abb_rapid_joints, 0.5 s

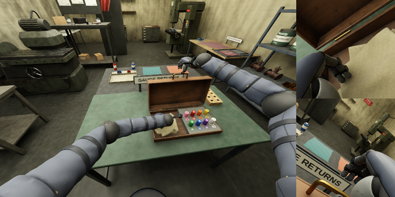R joints 89 38 -83 71 54 -42 38, 785 -229 365, 42 5 -90, 90 12 43, 35, tips 15 22 124, 21 72 126, 4 72 125, -13 72 122, -27 74 109. L joints 59 -6 -91 60 23 -78 96, 576 -88 25, 2 0 -100, -95 -30 -2, 46, tips 14 -9 124, 23 -71 125, 6 -70 125, -10 -40 66, -21 -39 59. Torso joints 824. Base. Head 0 42. Camera 132 0 682, 74 0 -67, 0 -100 0
T_ROB_R: MoveAbsJ [89.3,38.4,-82.7,70.9,53.5,-41.7,38.3], vmax, fine, tool0;
T_ROB_R: g_MoveTo 34.8;
T_ROB_R: Set_thumb [15.0,22.2,124.3];
T_ROB_R: Set_index [20.9,71.8,125.5];
T_ROB_R: Set_middle [3.6,72.2,125.4];
T_ROB_R: Set_ring [-12.8,72.5,122.0];
T_ROB_R: Set_little [-27.4,74.3,109.2];
T_ROB_L: MoveAbsJ [58.9,-6.2,-91.1,60.1,22.6,-78.4,96.2], vmax, fine, tool0;
T_ROB_L: g_MoveTo 46.3;
T_ROB_L: Set_thumb [13.8,-8.9,123.6];
T_ROB_L: Set_index [23.5,-70.5,125.0];
T_ROB_L: Set_middle [6.0,-69.9,125.1];
T_ROB_L: Set_ring [-9.7,-40.0,66.1];
T_ROB_L: Set_little [-21.4,-39.1,59.3];
Set_torso [823.7];
Set_base [0.0,0.0,0.0];
Set_head [0.1,42.0];

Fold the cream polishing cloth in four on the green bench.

T_ROB_R: MoveAbsJ [89.3,38.2,-82.7,70.4,53.8,-41.5,38.0], vmax, fine, tool0;
T_ROB_R: g_MoveTo 34.5;
T_ROB_R: Set_thumb [15.2,22.2,124.3];
T_ROB_R: Set_index [20.8,71.4,125.5];
T_ROB_R: Set_little [-27.4,74.0,109.2];
T_ROB_L: MoveAbsJ [58.5,-6.4,-91.7,59.5,21.8,-78.0,96.7], vmax, fine, tool0;
T_ROB_L: g_MoveTo 35.6;
T_ROB_L: Set_thumb [14.7,-11.1,123.7];
T_ROB_L: Set_index [23.5,-62.7,125.0];
T_ROB_L: Set_middle [6.0,-60.2,125.2];
T_ROB_L: Set_little [-20.5,-38.7,59.5];
Set_head [0.3,42.0];
